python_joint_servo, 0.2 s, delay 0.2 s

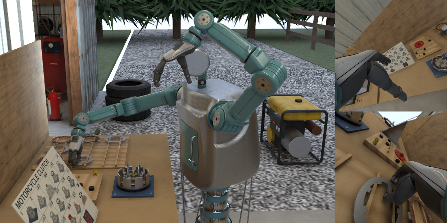R joints 75 41 -70 66 106 -53 -52, 622 -213 13, 8 13 -99, 47 87 15, 6, tips 18 31 107, 18 61 109, 7 43 74. L joints 22 130 42 101 -52 93 -145, 325 306 496, 0 0 -100, -100 0 0, 96, tips 15 12 123, 21 -106 124, 4 -106 125. Torso joints 273. Base. Camera 777 1563 776, -31 -91 -28, -95 33 0
right.servo_j([1.301, 0.709, -1.218, 1.145, 1.853, -0.918, -0.908])
right.gripper.move(0.006)
right.move_thumb(0.018, 0.031, 0.107)
right.move_index(0.018, 0.061, 0.109)
right.move_middle(0.007, 0.043, 0.074)
left.servo_j([0.384, 2.268, 0.735, 1.758, -0.914, 1.630, -2.538])
left.gripper.move(0.096)
left.move_thumb(0.015, 0.012, 0.123)
left.move_index(0.021, -0.106, 0.124)
left.move_middle(0.004, -0.106, 0.125)
torso.move(0.273)
base.move(0.000, 0.000, 0.000)

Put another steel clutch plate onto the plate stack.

right.servo_j([1.301, 0.709, -1.218, 1.144, 1.853, -0.918, -0.909])
right.gripper.move(0.002)
right.move_thumb(0.018, 0.034, 0.105)
right.move_index(0.018, 0.056, 0.106)
right.move_middle(0.007, 0.043, 0.070)
